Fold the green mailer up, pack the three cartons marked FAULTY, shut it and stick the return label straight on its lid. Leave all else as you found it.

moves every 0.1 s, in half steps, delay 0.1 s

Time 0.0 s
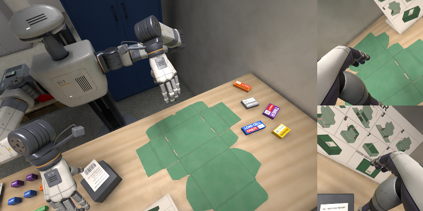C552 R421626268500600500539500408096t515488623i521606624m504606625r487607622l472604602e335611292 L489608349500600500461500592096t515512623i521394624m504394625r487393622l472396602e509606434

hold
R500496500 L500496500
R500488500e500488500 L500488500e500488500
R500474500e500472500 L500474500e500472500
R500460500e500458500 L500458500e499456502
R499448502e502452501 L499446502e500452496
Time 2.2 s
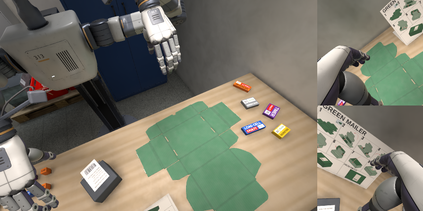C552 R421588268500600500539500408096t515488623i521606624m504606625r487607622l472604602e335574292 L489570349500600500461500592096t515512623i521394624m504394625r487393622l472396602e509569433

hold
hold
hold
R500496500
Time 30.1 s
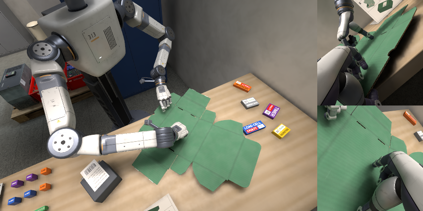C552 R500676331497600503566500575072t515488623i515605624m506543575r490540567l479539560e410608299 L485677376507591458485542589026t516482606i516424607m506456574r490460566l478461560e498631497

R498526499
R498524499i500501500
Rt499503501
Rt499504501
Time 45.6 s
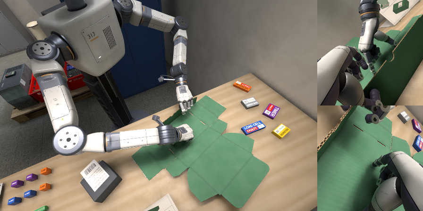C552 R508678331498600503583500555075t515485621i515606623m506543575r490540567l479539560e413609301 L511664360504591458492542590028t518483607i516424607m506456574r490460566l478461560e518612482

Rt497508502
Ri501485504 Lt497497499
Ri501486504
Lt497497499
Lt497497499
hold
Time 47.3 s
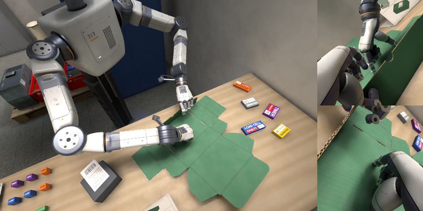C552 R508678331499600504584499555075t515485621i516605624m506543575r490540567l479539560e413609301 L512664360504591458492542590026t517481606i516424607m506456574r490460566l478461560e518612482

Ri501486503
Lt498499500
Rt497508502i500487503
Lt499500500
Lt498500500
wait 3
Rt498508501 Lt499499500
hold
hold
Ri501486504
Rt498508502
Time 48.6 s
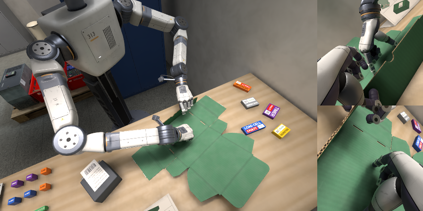C552 R508678331499600503583499555074t515485621i515605623m506543575r490540567l479539560e413609301 L511664360504591458492542590026t517482606i516424607m506456574r490460566l478461560e518612482

L508506495
L521512480509496501500
L539520458520490502500
L545530447527488505500e529462415
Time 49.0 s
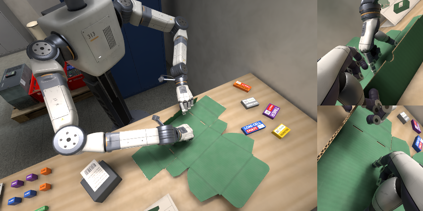C552 R508678331499600504583499555074t514484621i515604624m506543575r490540567l479539560e413609301 L512664360504591459491541591026t517481606i516424607m506456574r490460566l478461560e519612480

L542534453529490506500
Rt499508501 L529526471521494503500
Ri501487503 Lt498499500
L508510495
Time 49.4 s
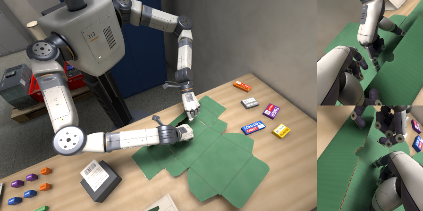C552 R508678331499600504583499555074t515485621i515604624m506543575r490540567l479539560e413609301 L519669352504597475484526595027t517482606i516424607m506456574r490460566l478461560e523605466

hold
hold
Lt497499500
L506508497
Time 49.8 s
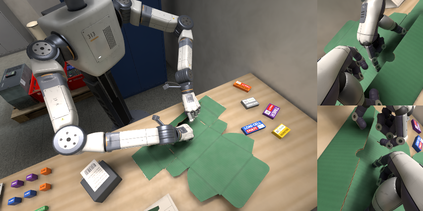C552 R508678331499600503583499555073t514486621i515604624m506543575r490540567l479539560e413609301 L519669352504597476484525595027t517482606i516424607m506456574r490460566l478461560e524605465

Rt499507502
hold
hold
hold
Ri502488503
Rt500508502
Rt500507501
hold
hold
Ri501487503
hold
Rt500507502
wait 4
Rt500507501
hold
L507508500
Rt500507502 L494494522488506497500
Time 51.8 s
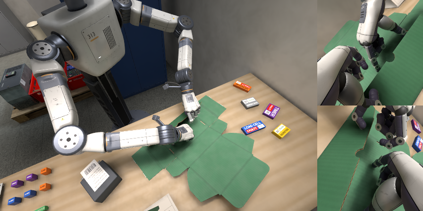C552 R508678331499600503583499555073t515486621i515604624m506543575r490540567l479539560e413609301 L519669352504597476483525595027t517482606i516424607m506456574r490460566l478461560e524605465

L480480553470512496500t497498499
L477482582467516497500t498499500
L489496593478514498500
Rt499507501 L503508578489510498500
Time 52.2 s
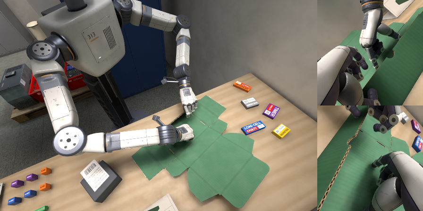C552 R508678331499600504583499555073t515485621i516604624m506543575r490540567l479539560e413609301 L516665360504592462490538592025t514480606i516424607m506456574r490460566l478461560e521608479

Ri501488503 L510514557497508501500
L508512530t502501500
Ri500487503 L507508511
hold
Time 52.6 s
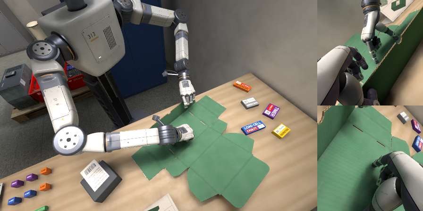C552 R508678331499600503583499555073t515486621i516604624m506543575r490540567l479539560e413609301 L516666372503591458495542590025t514481606i516424607m506456574r490460566l478461560e519605491

hold
L503502495500500500500
hold
hold
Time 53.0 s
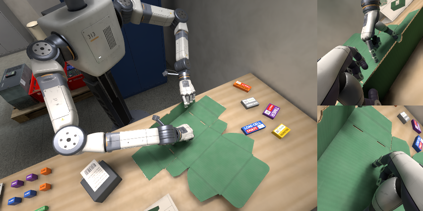C552 R508678331499600503583499555073t515486621i515604624m506543575r490540567l479539560e413609301 L516666373503591458495542590026t516481606i516424607m506456574r490460566l478461560e519605491

L504504498
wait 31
Rt499506501
hold
hold
hold
hold
hold
hold
hold
hold
hold
hold
hold
hold
hold
hold
hold
hold
hold
hold
hold
L505474508t500506504i499494505
L509446519t499509509i499493508
L527428525500496500500i499493508
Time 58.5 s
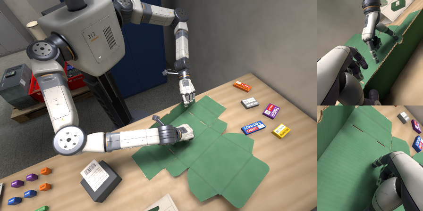C552 R508678331499600503583499555073t515486621i515604624m506543575r490540567l479539560e413609301 L516663374503590457495543590031t516484609i516421611m506456574r490460566l478461560e519605492

L546434520502492501500
L576440512502486501500
L596454503502482501500
L605486479
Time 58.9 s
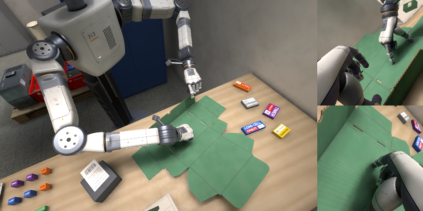C552 R508678331499600503583499555073t515486621i515604624m506543575r490540567l479539560e413609301 L526651378505591458489542590039t515490615i515416617m506456574r490460566l478461560e521593497

L604518454499494502500
R493528496502500501500 L601538434
R493524496504500498500 L599544431
R493518496505500496500 L599542431
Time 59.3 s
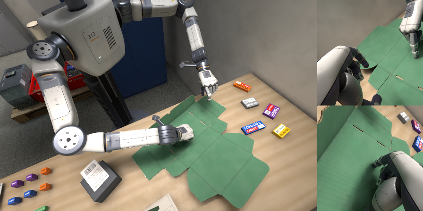C552 R508678331499600504583499555073t515486621i515604624m506543575r490540567l479539560e413609301 L545653370506590458485543589039t515490615i515416617m506456574r490460566l478461560e526585486

R493512496506500494500 L597542434
R493510496507498492500 L585544439
R495508497507498492500 L569548446
R497508498i500501500 L551552453e485546415
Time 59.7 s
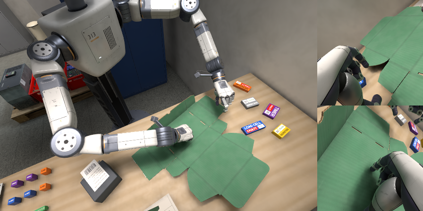C552 R508677330502600506583495555065t515488622i516592627m506543575r490540567l479539560e411610300 L562661358506590458486543589039t515490615i515416617m506456574r490460566l478461560e529579461

Ri500511498 L540554459501498498500e481560431
Ri500513497 L527550470e480556451
Ri500510497 L516542481e484548468
L507538492e488538481
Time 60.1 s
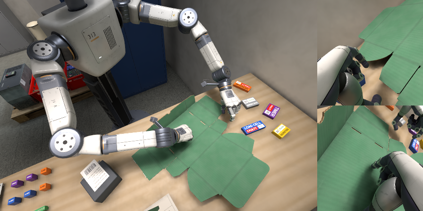C552 R508677330503600507583494555069t515489622i516603625m506543575r490540567l479539560e410610300 L569670351507591458485542589039t515490615i515416617m506456574r490460566l478461560e526588446

L502532497e491534492
L503522499e494522499
hold
hold
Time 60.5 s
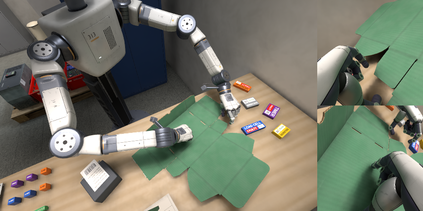C552 R508677330503600507583494555069t515489622i516602625m506543575r490540567l479539560e410610300 L569675350507591458485542589039t515490615i515416617m506456574r490460566l478461560e524594444

hold
Rt500503501
hold
L500502500
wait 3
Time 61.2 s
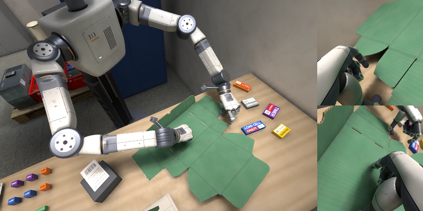C552 R508677330503600507583494555068t515489622i516602625m506543575r490540567l479539560e410610300 L569675350507591458485542589039t515490615i515416617m506456574r490460566l478461560e524595444

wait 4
Rt501503501
hold
hold
Rt501503500
hold
hold
hold
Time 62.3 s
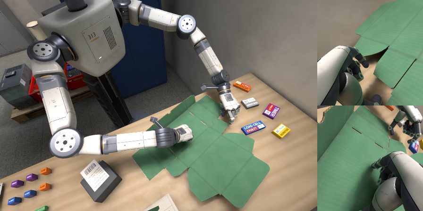C552 R508677330503600507583494555068t515490622i516602625m506543575r490540567l479539560e410610300 L569675350507591458485542589039t515490615i515416617m506456574r490460566l478461560e524595444

hold
hold
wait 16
R497512501 L505506499508492502500
L509512496516484505500
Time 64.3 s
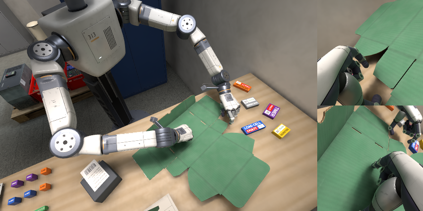C552 R508677330503600507583494555067t515490622i516602625m506543575r490540567l479539560e410610300 L569675350507591458485542589039t515490615i515416617m506456574r490460566l478461560e524595444

L512514495522480506500
L512516495522480506500
L509512501517482503500
L504512505512486503500
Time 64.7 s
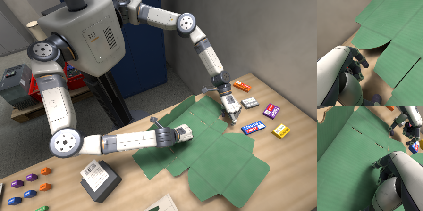C552 R508677330503600507583494555067t515491622i516602625m506543575r490540567l479539560e410610300 L571677350508595471472530591039t515490615i515416617m506456574r490460566l478461560e524590439

L497512512t500502501
R499512502502496497500 L492510518
R496512502502492497500t502501501 L487510527500496500500t500505501
R494512506504488498500e499504502 L482510531500496500500t500507501
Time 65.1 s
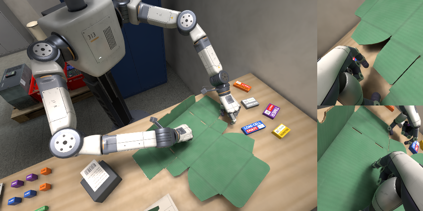C552 R508677330503600507582494556067t516490622i516603625m506543575r490540567l479539560e410610300 L570677353509597476468526591035t515486615i515416617m506456574r490460566l478461560e524587439

R494512506503488499500t501502501 L480510534500496500500
R495512504503486499500 L479508536500496500500t501509501
R494512503503486499500 L479508536500494500500t501509501
R492512505504484498500 L479510536499494502500t501510501
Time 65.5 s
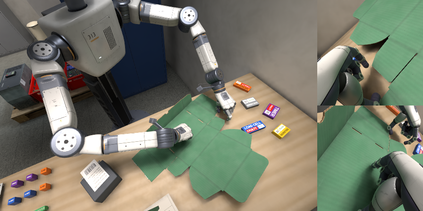C552 R507677331502600507578494563069t517489623i515603625m506543575r490540567l479539560e411610300 L566677359510597476464526590036t514487615i515416617m506456574r490460566l478461560e527588450

R494512506502486497500t499503500 L478510533499494502500
R494512506502484497500 L477510535t502509501
R495512504504484498500t498503500 L475510534500496500500
R495512504504484498500t498504501 L475512534500494500500t503509501
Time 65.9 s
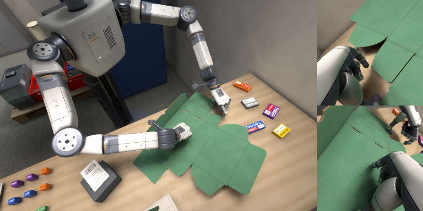C552 R506677332502600507572494570069t518489622i515603625m506543575r490540567l479539560e412610300 L562677365510597476461526588038t514489615i515416617m506456574r490460566l478461560e527592462

R495512504503486499500t497504501 L476512532500494500500e492528549
R495512504503486499500t496504501 L477512531500494500500t503509500
R496510502504490498500 L485512521
R500510500t496505501 Lt502509500
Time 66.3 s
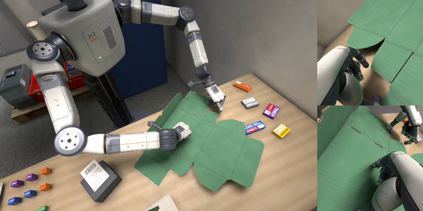C552 R505677333501600507565494575070t517488622i515603625m506543575r490540567l479539560e413610301 L557677370512597477458526587039t515490615i515416617m506456574r490460566l478461560e526595471

Rt496504501
hold
hold
Lt502508500
Rt496505500 Lt502507500
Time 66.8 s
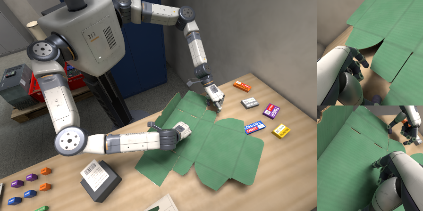C552 R505677333501600507565494576070t516488623i515603625m506543575r490540567l479539560e413611301 L557677371512597477458526587040t515491615i515416617m506456574r490460566l478461560e526596473

hold
Lt502506500
Rt496504501
Rt496504501 Lt502507500
Lt502508500
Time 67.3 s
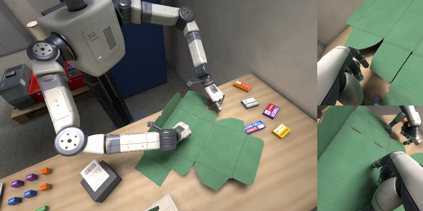C552 R505677333501600507565494576070t515489622i515603624m506543575r490540567l479539560e413611301 L557677371512597477458526587040t515491614i515416617m506456574r490460566l478461560e526596473

hold
Lt501509500
Lt501509500
Rt497504500
L501510503t501508500
hold
